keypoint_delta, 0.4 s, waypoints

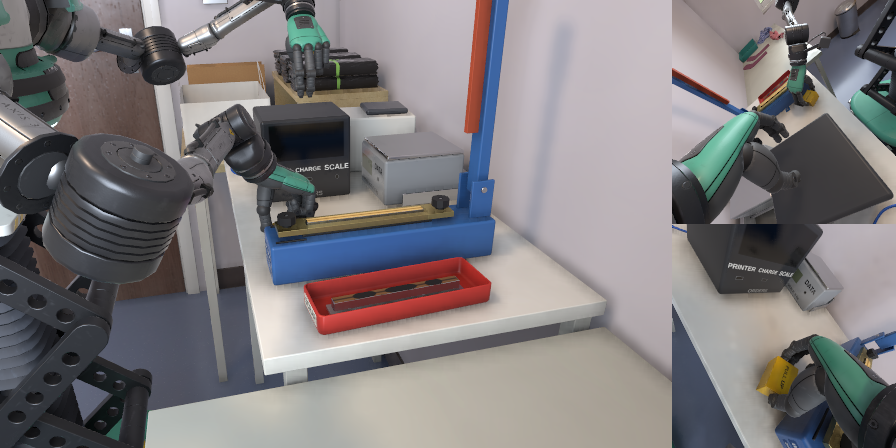R -89 378 797, 0 100 0, 72 0 69, 46, tips 15 15 124, 23 76 125, 6 76 125, -10 40 62, -21 39 56. L -71 184 1056, 1 100 0, -25 0 97, 54, tips 15 -12 124, 24 -81 125, 6 -82 125, -10 -40 66, -22 -39 60. Base. Camera 406, -1 42 91, 100 1 0

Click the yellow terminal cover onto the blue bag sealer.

R500482500511499510489499490t505549481i498472492m499474490r500501496l500501497 L500500500501500496499500504t500501500i500500500m500500500r500500499l500500500 B500500500
